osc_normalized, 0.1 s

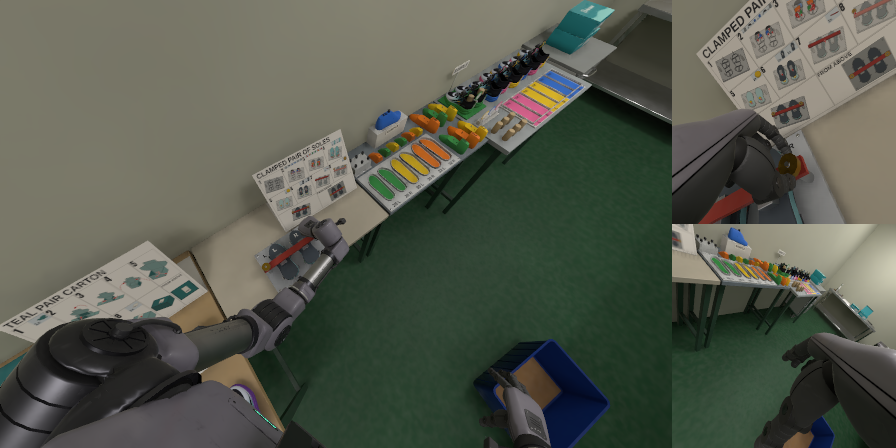R 296 -373 251, 0 0 -100, 100 0 0, 96, tips 15 -12 123, 26 105 124, 5 106 125, -16 106 122, -40 102 103. L 487 309 93, -1 -1 -100, -25 -97 1, 11, tips 12 -29 124, 22 -65 125, 5 -44 63, -12 -42 57, -28 -39 52. Base. Head 32 64. Camera 213 33 949, 37 23 -90, 53 -85 0

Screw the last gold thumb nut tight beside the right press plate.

[0.000, 0.000, 0.000, 0.000, 0.000, 0.000, -1.00, 0.000, 0.000, 0.000, 0.000, 0.000, 0.000, 0.000, 0.000, 0.000, 0.000, 0.000, 0.000, 0.000, 0.000, 0.000, 0.005, 0.007, -0.001, 0.004, -0.008, -0.205, 1.00, 0.000, 0.000, 0.000, 0.000, 0.000, 0.000, 0.000, 0.000, 0.000, 0.000, 0.000, 0.000, 0.000, 0.000, 0.000, 0.000, 0.000, 0.000, 0.000, 0.000]
